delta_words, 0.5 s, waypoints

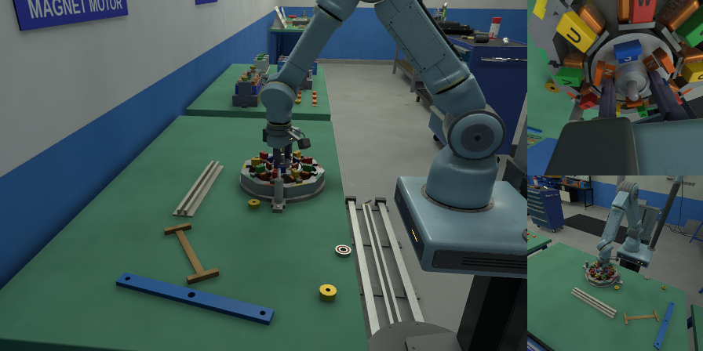R 42 432 989, 0 100 0, 59 0 81, 42. Base. Camera 498, 0 43 90, 100 -1 0

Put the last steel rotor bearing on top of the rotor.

R tipaway 0 open 15 B500500500
